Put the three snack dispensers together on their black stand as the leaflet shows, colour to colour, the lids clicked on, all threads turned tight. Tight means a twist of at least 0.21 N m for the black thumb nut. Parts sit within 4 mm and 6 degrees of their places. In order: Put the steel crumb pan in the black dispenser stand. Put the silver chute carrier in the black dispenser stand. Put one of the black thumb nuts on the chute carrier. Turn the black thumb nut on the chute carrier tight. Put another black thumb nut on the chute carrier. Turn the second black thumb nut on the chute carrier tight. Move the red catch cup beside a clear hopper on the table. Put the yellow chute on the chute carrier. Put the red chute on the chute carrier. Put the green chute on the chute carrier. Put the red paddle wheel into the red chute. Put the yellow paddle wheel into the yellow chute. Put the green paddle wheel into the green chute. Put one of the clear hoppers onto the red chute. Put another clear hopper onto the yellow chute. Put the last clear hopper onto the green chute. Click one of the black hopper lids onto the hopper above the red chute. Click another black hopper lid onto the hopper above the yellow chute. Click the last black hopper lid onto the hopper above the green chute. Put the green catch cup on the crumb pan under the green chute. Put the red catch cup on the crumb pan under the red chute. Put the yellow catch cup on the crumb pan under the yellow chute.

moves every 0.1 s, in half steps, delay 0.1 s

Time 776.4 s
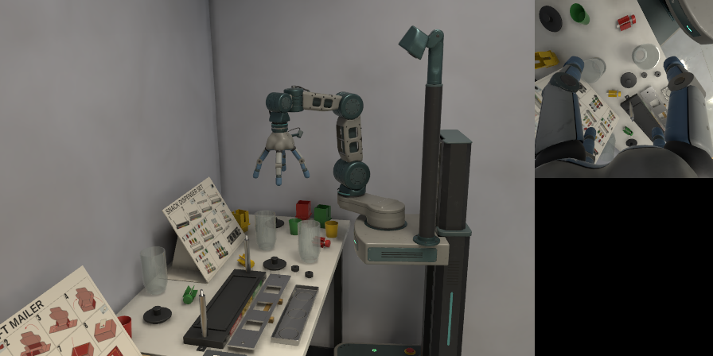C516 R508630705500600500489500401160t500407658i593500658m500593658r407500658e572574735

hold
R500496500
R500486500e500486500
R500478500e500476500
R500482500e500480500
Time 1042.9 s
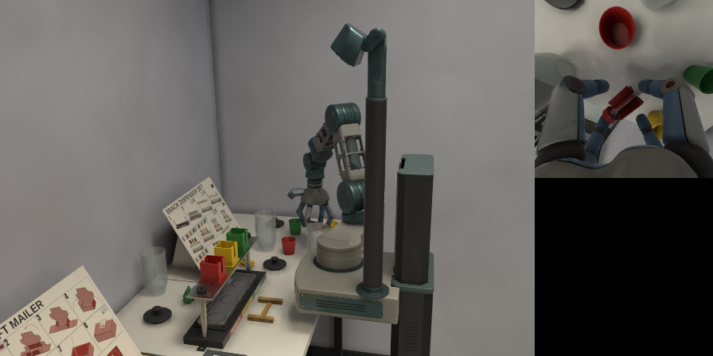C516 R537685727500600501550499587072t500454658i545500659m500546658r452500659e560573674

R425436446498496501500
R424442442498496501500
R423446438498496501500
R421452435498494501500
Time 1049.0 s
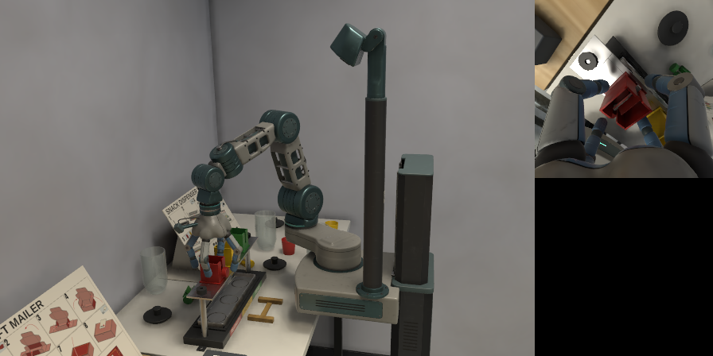C516 R457663592500600500526500597072t500454658i558500658m500546658r442500658e507573637

R501430504500502500500
R502436518500504500500
R506446540500508500500
R509458567500514500500
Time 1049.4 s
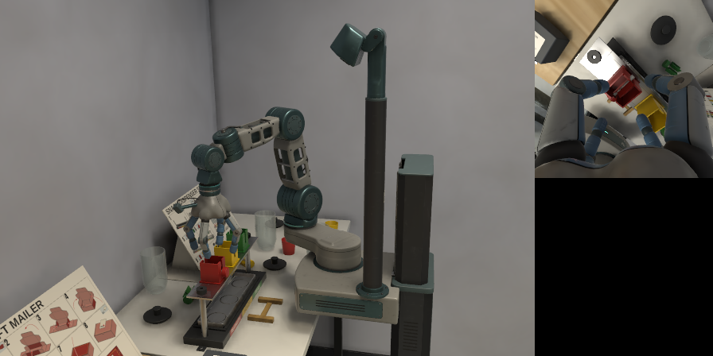C516 R457649595499600500528501596072t500454658i558500658m500545658r442500658e511572640

R515468588500518500500
R515480601501518497500
R517488607501520497500
R517498607502520499500
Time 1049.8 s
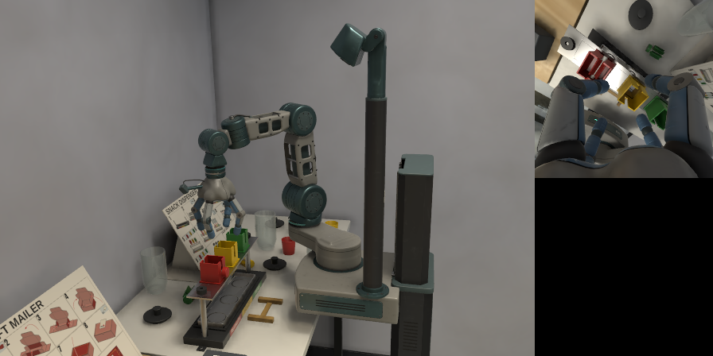C516 R460643617500600499542501591072t500454658i558500658m500545658r442500658e524570652

R517504607500520500500
R517510607500520500500
R515514607502520499500
R516518605502522499500
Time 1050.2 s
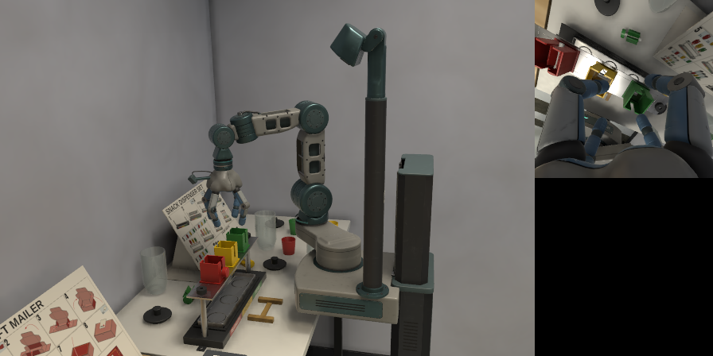C516 R463644638500600499553501585072t500454658i558500658m500545658r442500658e532570656

R516524603502522499500
R516530603502520499500
R515534601502518499500
R516540598501518502500e502500518
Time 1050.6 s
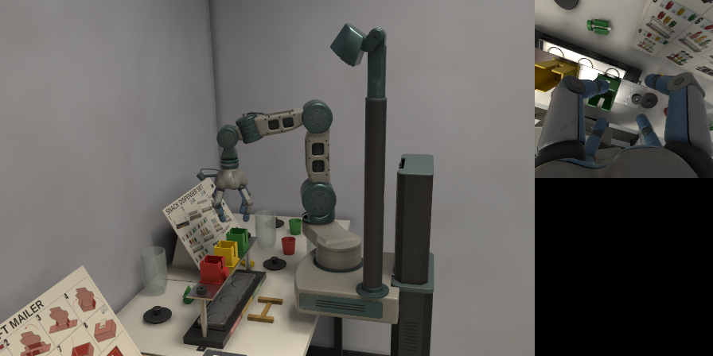C516 R467650660500600499566500575072t500454658i558500658m500545658r442500658e537570658

R515548596501518502500e497502522
R516556592503518501500
R511562585502518499500
R510572575502514499500
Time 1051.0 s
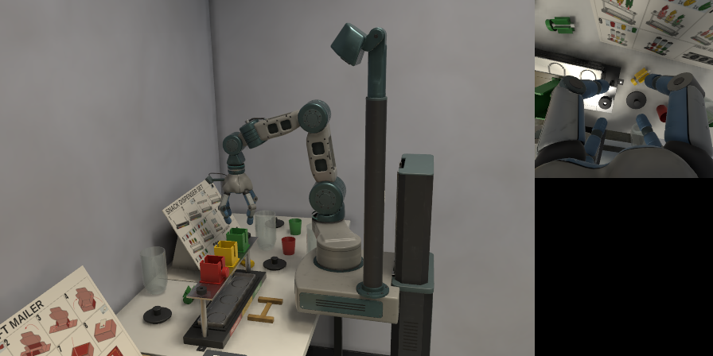C516 R470661681500600499575500566072t500454658i558500658m500545658r442500658e536571663

R509582567501512502500
R507594549501510502500
R504598528503506501500
R502594512
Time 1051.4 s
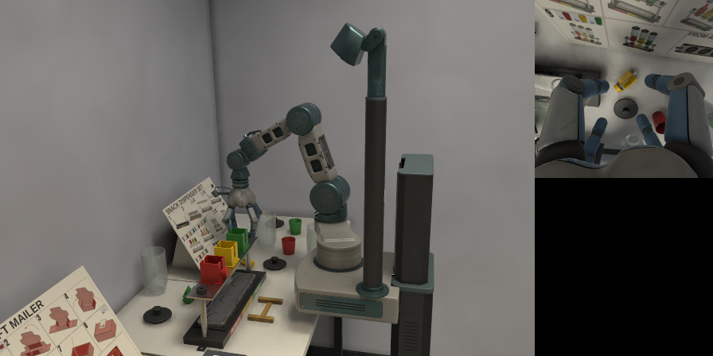C516 R472682694501600499581500559072t500454658i558500658m500545658r442500658e525575671

R499582503
R497562499e471522515
R499542496
R501522497
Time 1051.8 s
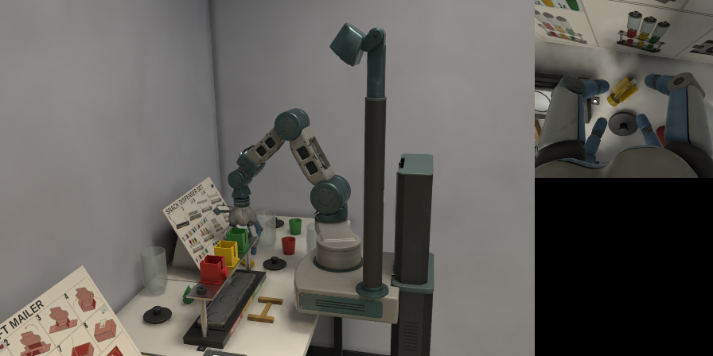C516 R472695694501600500581500559072t500454658i558500658m500545658r442500658e518579674

hold
R497500499
hold
hold
hold
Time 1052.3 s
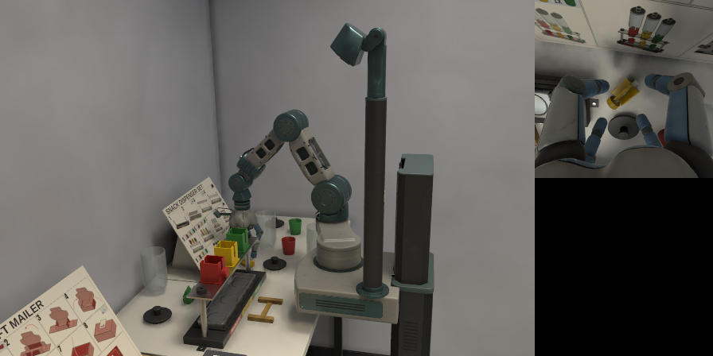C516 R472697694500600500581500559072t500454658i558500658m500545658r442500658e517580674

R502510499
R504520499
R502526499
R500528500
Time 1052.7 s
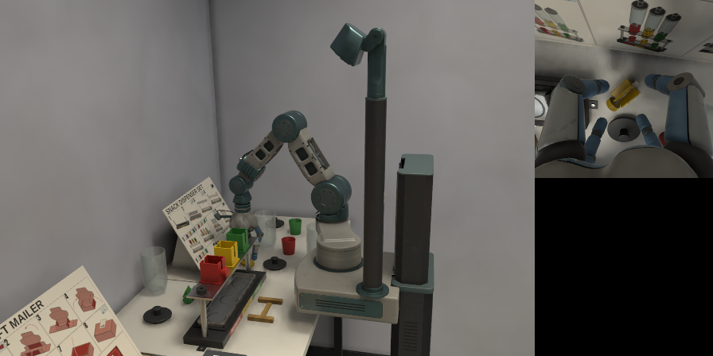C516 R472701694500600500581500559072t500454658i558500658m500545658r442500658e515581675

R499528498
R499526498
R502524499
R500520500
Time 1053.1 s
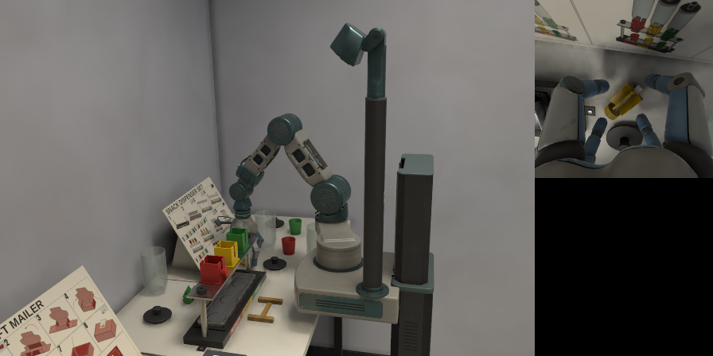C516 R472706694500600500581500559072t500454658i558500658m500545658r442500658e512583676

R500510500
hold
hold
hold
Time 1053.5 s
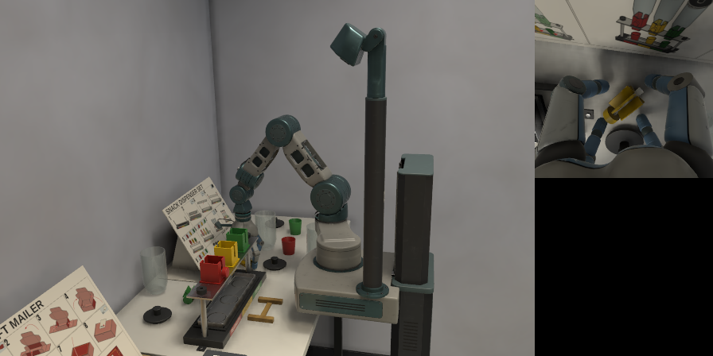C516 R472708694500600500581500559072t500454658i558500658m500545658r442500658e511584677

Ri491500500r509500500
Ri492500500
Ri492500500r509500500
Ri493500500r508500500
Ri493500500r507500500
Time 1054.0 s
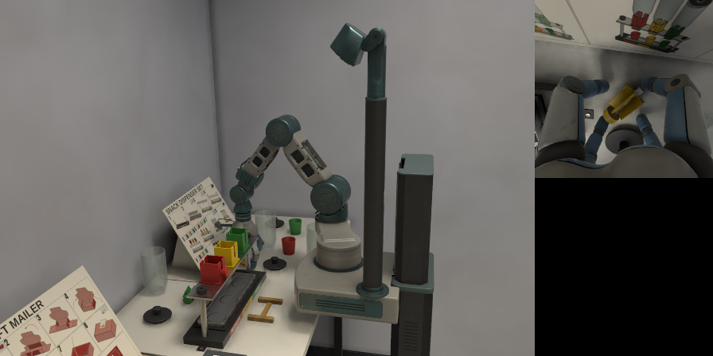C516 R472708694500600500581500559072t500454658i550500658m500545658r451500658e511584677

Ri493500500r507500500
Ri493500500r508500499
Ri493500499r509500498
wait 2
R500494500r507500499
R500484500i492500499
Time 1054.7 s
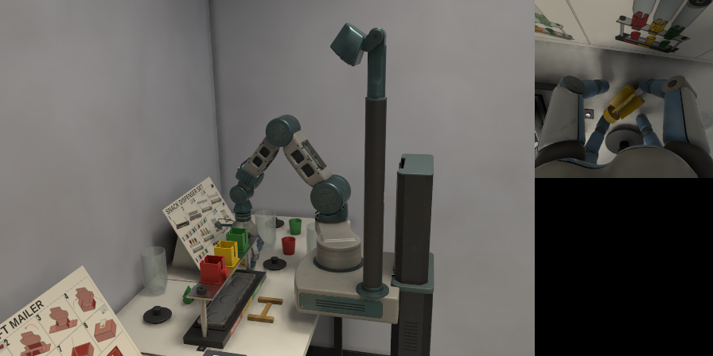C516 R472708694500600500581500559072t500454658i548500658m500545658r455500658e511584677

R500466500
R500450500
R500430500
R500414500
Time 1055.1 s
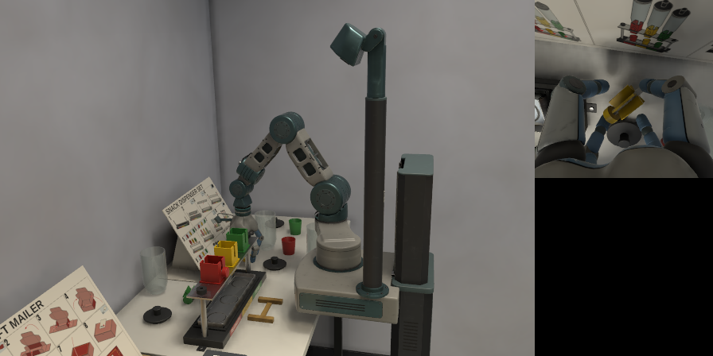C516 R472701694500600500581500559072t500454658i547500658m500545658r454500658e515581675

R499402496
R499398490499498498500
R498398475499494498500
R494402460499490498500
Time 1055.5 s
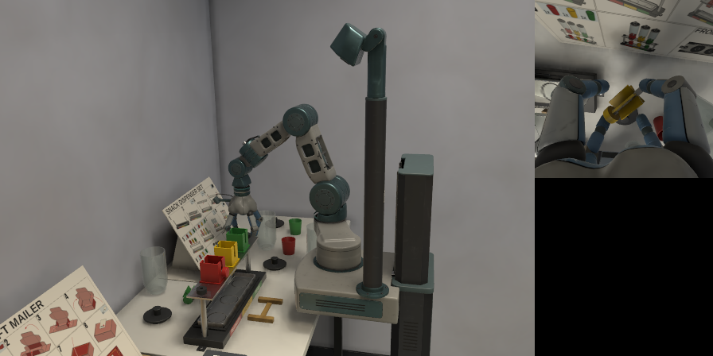C516 R472681693500600500581500559072t500454658i547500659m500545658r454500658e526574669

R492410443500486500500
R490420431499482498500
R491430420497478499500
R488438413497476499500
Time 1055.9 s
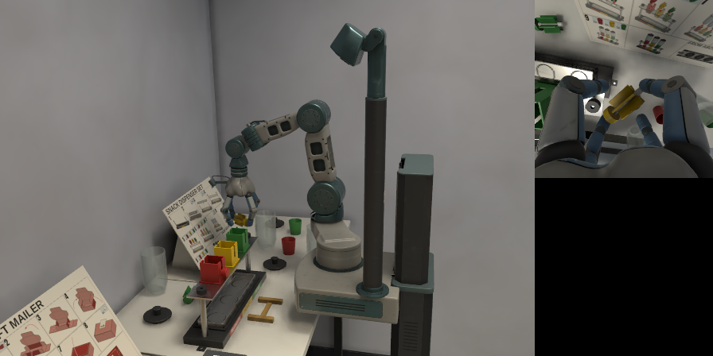C516 R471659680499600501573500568072t500454658i547500659m500545658r454500658e538570661

R488448407499476498500
R488456400499476498500
R487464398499474498500
R486470397499472498500
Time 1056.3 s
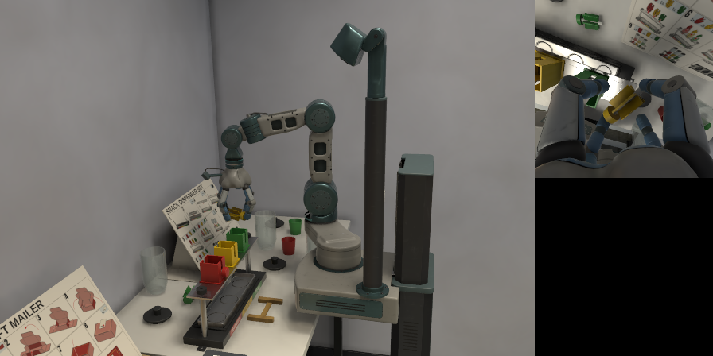C516 R469649662500600500562500579072t500454658i547500659m500545658r454500658e540570659

R486478395497472499500
R488486394498474501500
R488494394498474501500
R489504398499474498500
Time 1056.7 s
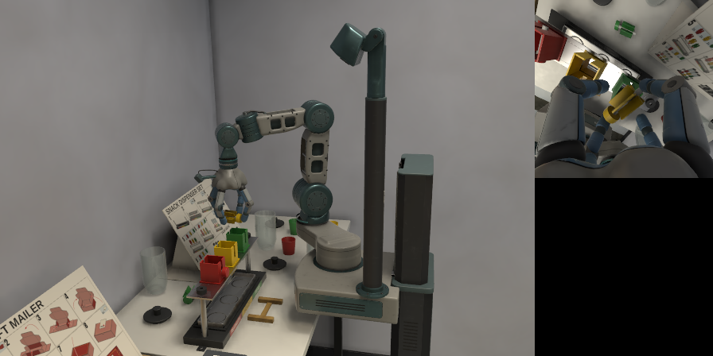C516 R466644637499600500542500591072t500454658i547500659m500545658r454500658e534570657

R491516414499478498500
R493524432498482501500
R497530461498488501500
R498530482
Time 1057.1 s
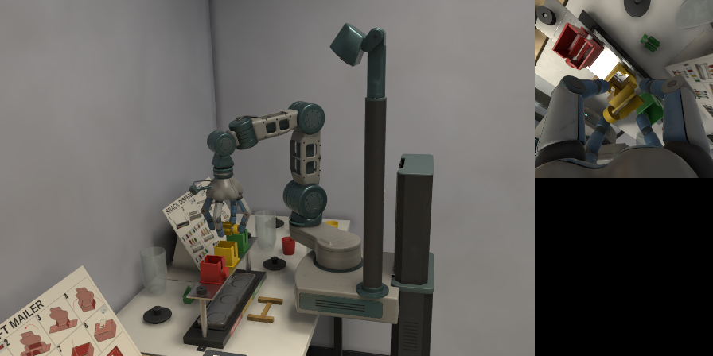C516 R464647621500600500529500596072t500454658i547500659m500545658r454500658e527570654

R498520494
hold
hold
hold
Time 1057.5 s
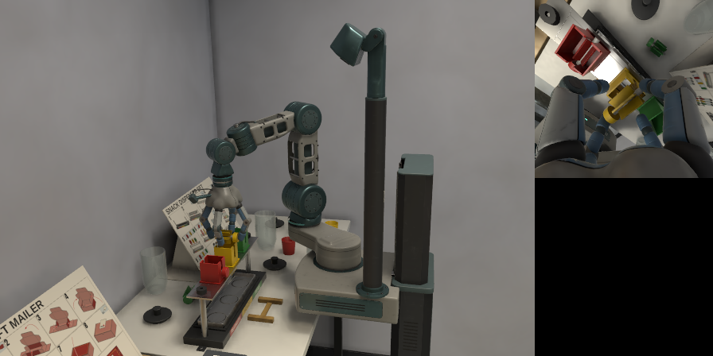C516 R464652618500600500527500596072t500454658i547500659m500545658r454500658e525570652

R503508501
R504518501498498501500
R503526501
R501530502
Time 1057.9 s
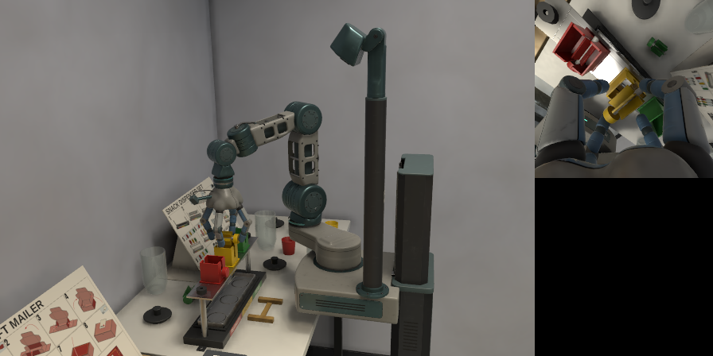C516 R464653618500600499526501596072t500454658i547500659m500545658r454500658e525570653

R500530500
R500530500
R500530500
R500530500
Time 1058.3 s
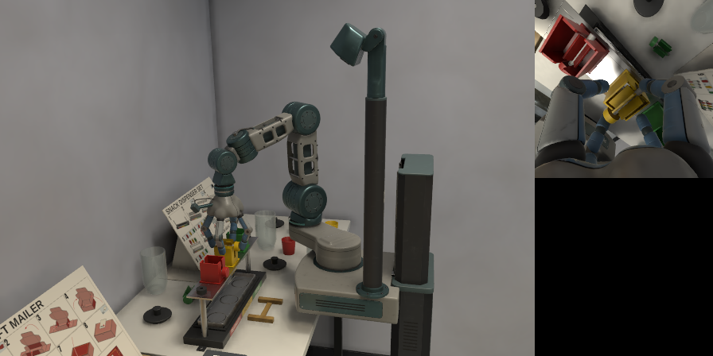C516 R465661619500600499526501597072t500454658i547500659m500545658r454500658e523570651

R500526500
R500520500
R500514500
R500512500
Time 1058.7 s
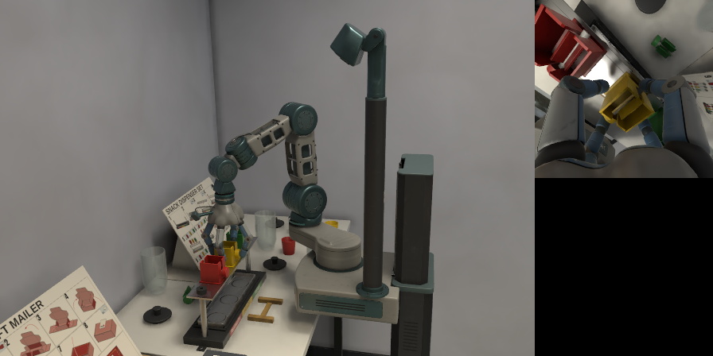C516 R464666619500600499526501597072t500454658i547500659m500545658r454500658e522570651

hold
hold
hold
Ri509500501r491500501
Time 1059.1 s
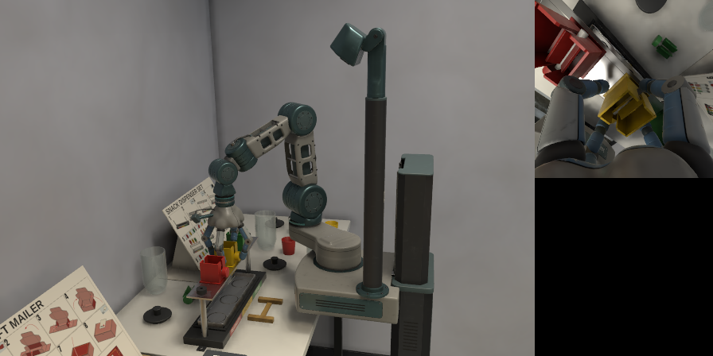C516 R464667619500600499526501597072t500454658i547500659m500545658r454500658e521570650

Ri510500501r490500501
hold
Ri506500499r494500499
Rr496500498
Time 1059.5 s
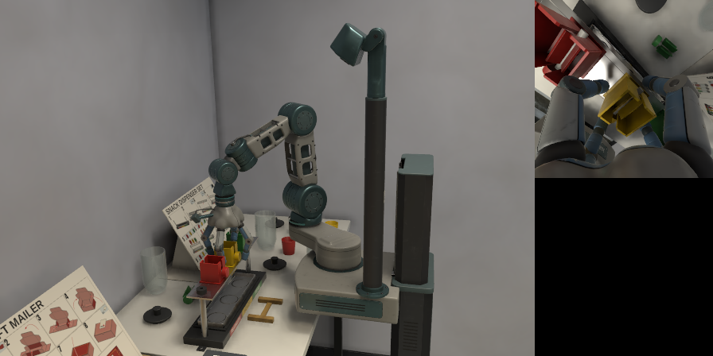C516 R464667619500600499526501597072t500454658i555500659m500545658r446500659e521570650

hold
Ri500500499
Ri500500499
hold
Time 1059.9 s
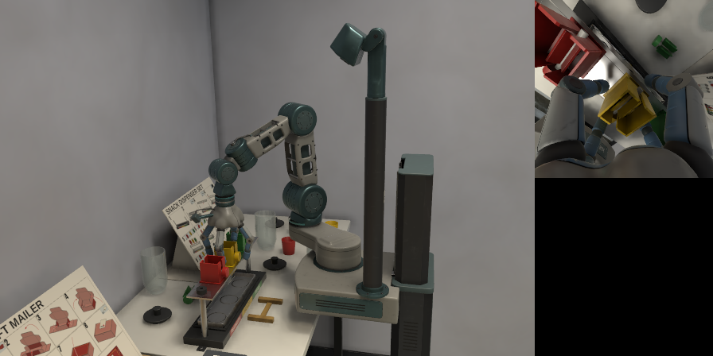C516 R464667619500600499526501597072t500454658i558500658m500545658r442500658e521570650

hold
R501494502
R501484502
R500468500
R500454500
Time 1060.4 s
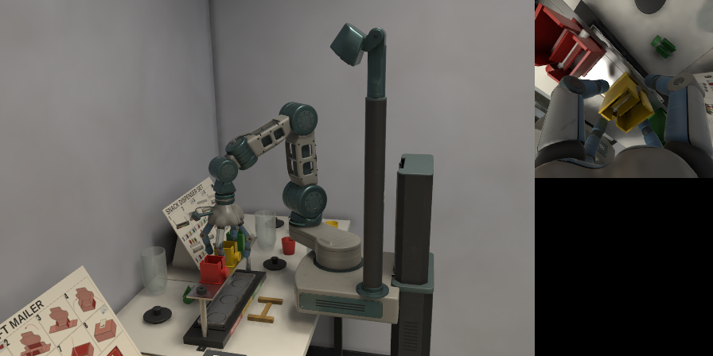C516 R465665619500600499526501597072t500454658i558500658m500545658r442500657e522570651

R500438500502498499500
R496430501502494499500
R487440505500482500500
R476458509500466500500
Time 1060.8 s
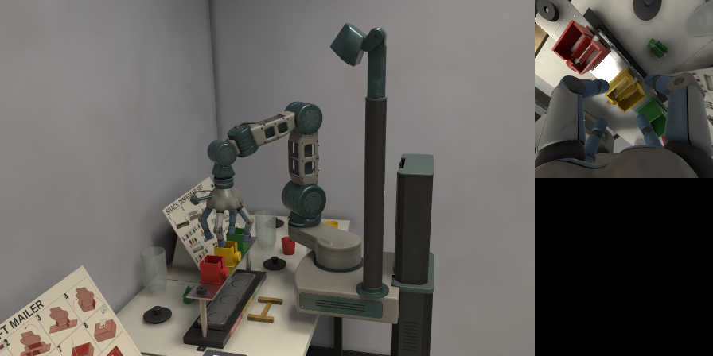C516 R464651619499600499522501597072t500454658i558500658m500545658r442500657e526570653

R465474515502450499500
R459486517502442499500
R455496518500436500500
R454504519500434500500
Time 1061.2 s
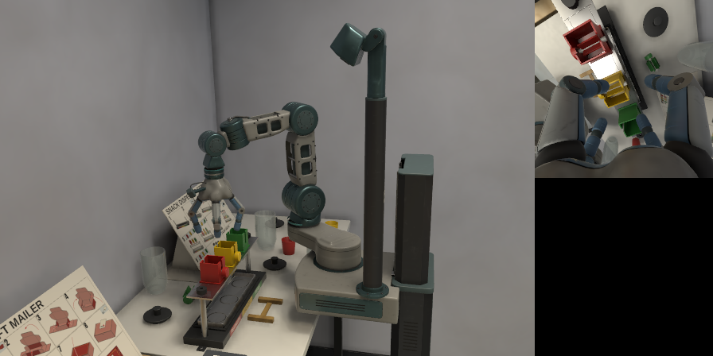C516 R455646623500600499478501598072t500454658i558500658m500545658r442500657e521570650

R452512519501432502500
R452518519501432502500
R452526521501432502500
R452534521501432502500
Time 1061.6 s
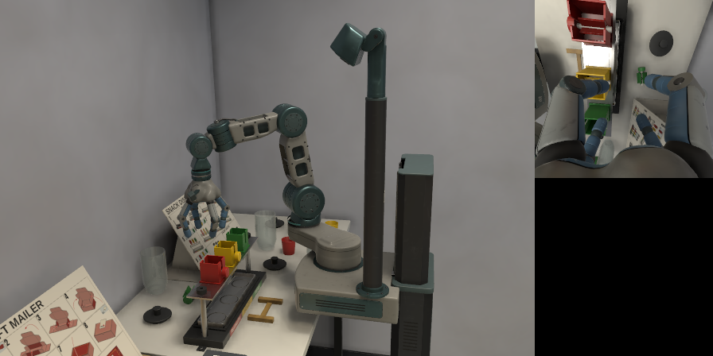C516 R445650627500600499433501574072t500454658i558500658m500545658r442500657e512571648

R454546519503432501500
R454558519501432502500
R454578519501434502500
R457596517501440502500
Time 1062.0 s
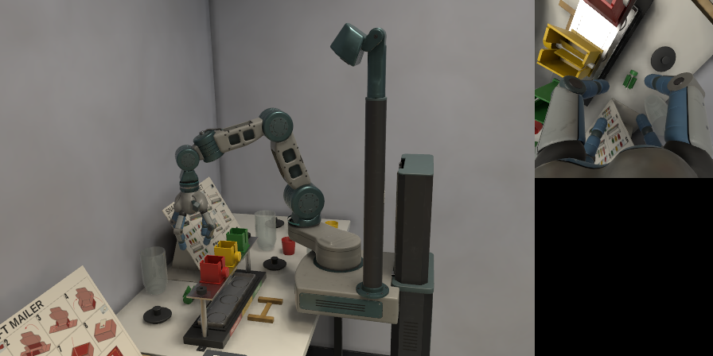C516 R434663631500600499405500533072t500454658i558500658m500545658r442500657e501575647

R466610512501452502500e442538497
R477614508501466502500
R489602506501482502500
R496586501
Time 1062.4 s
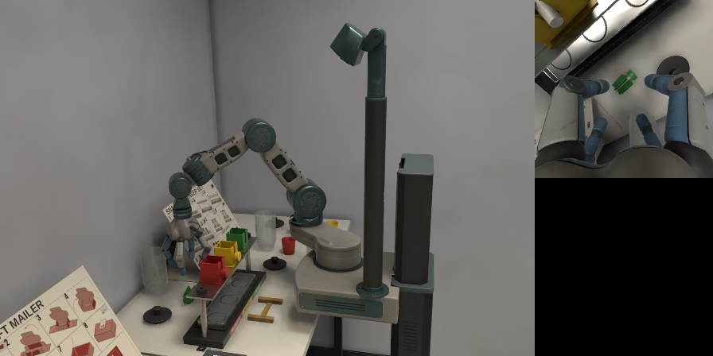C516 R429686633501600500400501506072t500455658i558500658m500546658r442500657e488583646

R499566498
R502544499499500503500
R502522499
hold
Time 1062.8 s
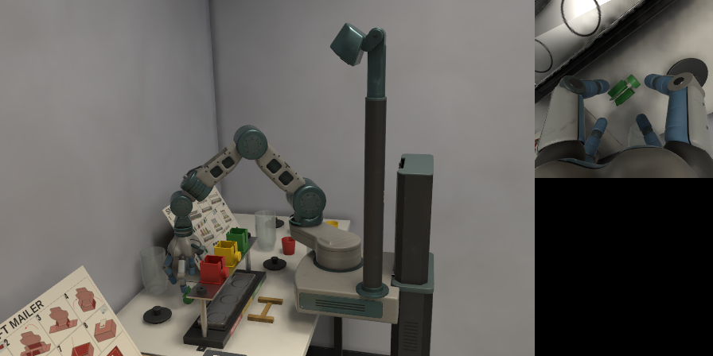C516 R429697633500600500400500506072t500455658i558500658m500545658r442500657e484586645

R500500500
hold
R500502500
R502514499502500499500
R504528501
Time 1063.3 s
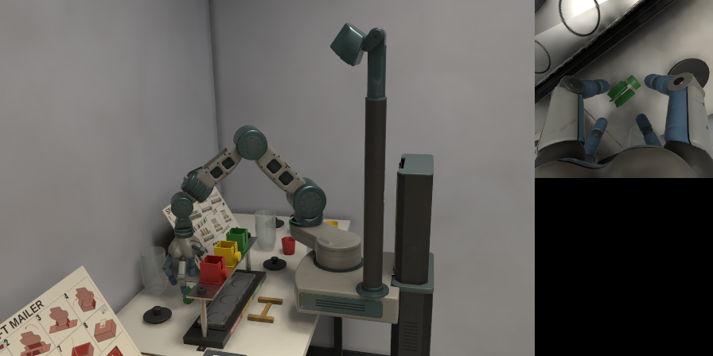C516 R429698633500600500400500506072t500455658i558500658m500545658r442500657e483587644

R503536501
R500540500
R500536500
R500528500
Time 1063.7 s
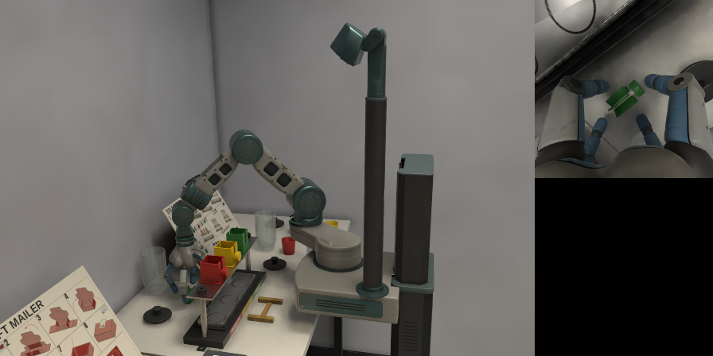C516 R429705633500600500400500506072t500455658i558500658m500545658r442500657e481590644

R502514499
hold
hold
hold
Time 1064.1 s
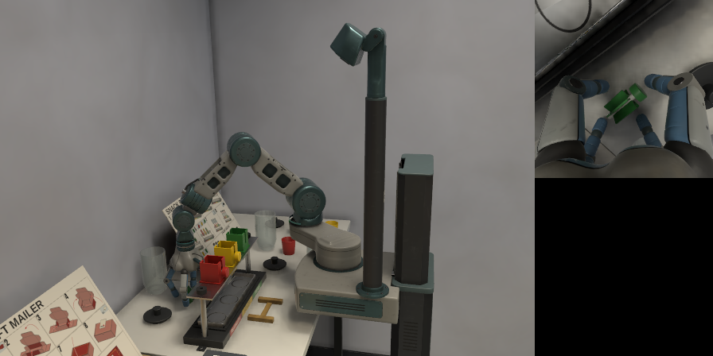C516 R429708633500600500400500506072t500455658i558500658m500545658r442500657e479591643

Ri492500500r508500500
hold
Ri492500500
Ri493500500r507500500
Ri493500500r506500500
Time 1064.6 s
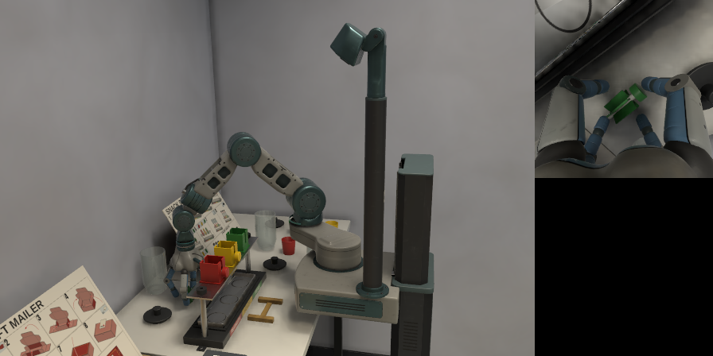C516 R429708633500600500400500506072t500455658i551500658m500545658r449500657e479591643

Ri494500500r506500500
Ri493500500r506500500
Rr506500500
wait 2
R500494500
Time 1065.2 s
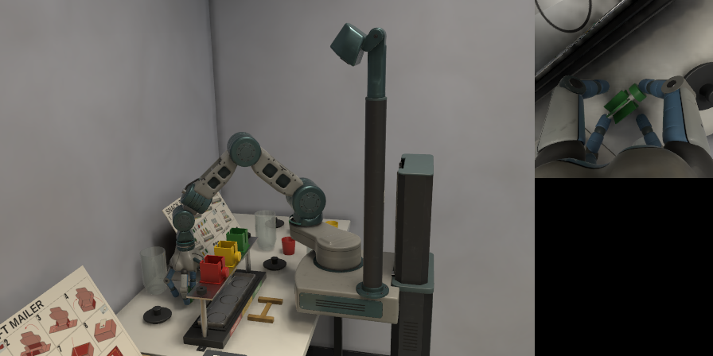C516 R429708633500600500400500506072t500455658i546500658m500545658r453500658e479591643

R500484500
R501468502
R501454502500498500500
R502436506500496500500
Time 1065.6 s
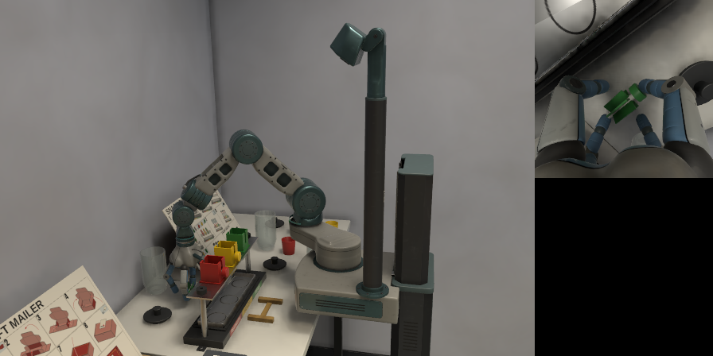C516 R429701633500600500400500505072t500455658i546500659m500545658r453500658e482588644

R505418509500492500500
R512402517500486500500
R520394525499478498500
R529392532499468498500
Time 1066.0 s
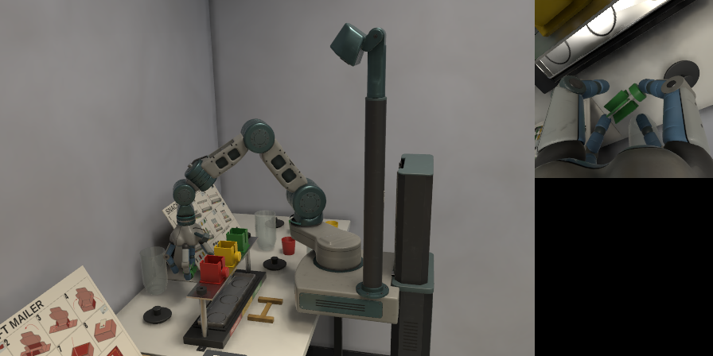C516 R431684636499600500400499497072t500455658i546500659m500546658r453500658e490582646

R537394538501460497500
R546400541501450497500
R555408540501442497500
R563422535499438498500
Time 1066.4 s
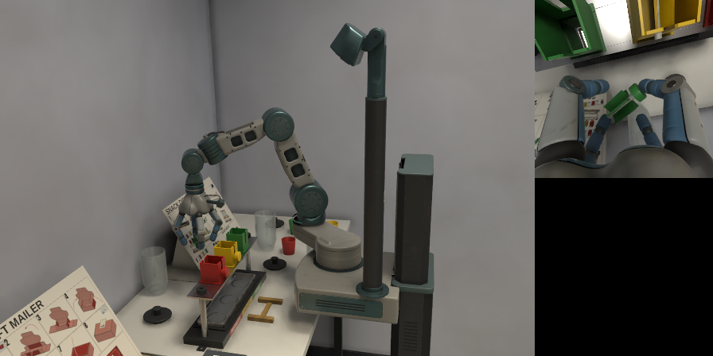C516 R441660645500600500408500460072t500455658i546500659m500546658r453500658e510573653

R569436526499436498500
R571450515502436499500
R573460503502436499500
R572474493501438497500
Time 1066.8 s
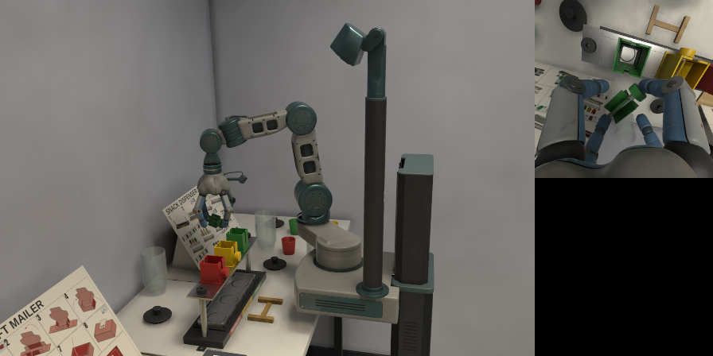C516 R457648649499600500437499422072t500455658i546500659m500546658r453500658e528570657

R568486488501442497500
R558502484499452498500
R548514485499464498500
R530524489499478498500
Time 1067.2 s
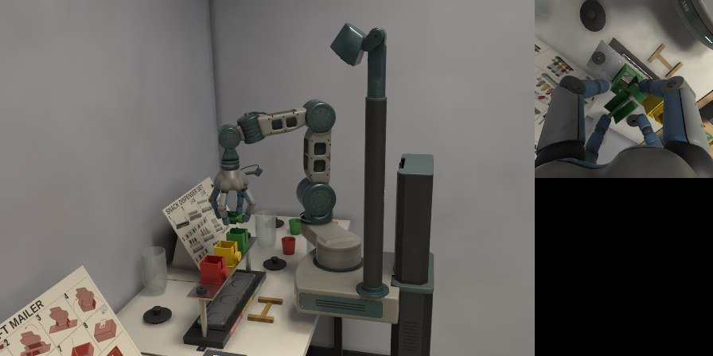C516 R468647646499600500466500406072t500455658i546500659m500546658r453500658e538570658

R514528493499488498500
R505518496
R502506499
hold
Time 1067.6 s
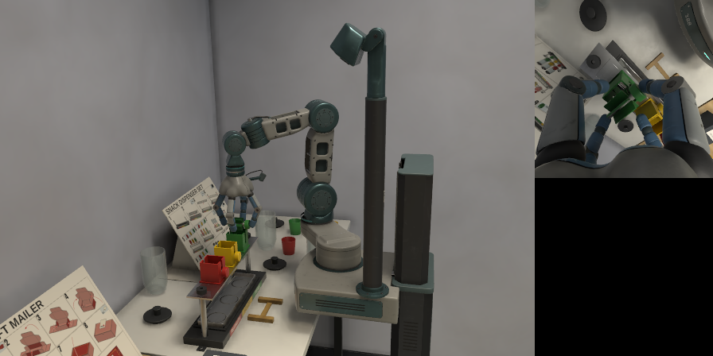C516 R472652645500600500474500404072t500455658i546500659m500546658r453500658e540570659

hold
R498512501
R498526501500502500500
R500532500
R501534502
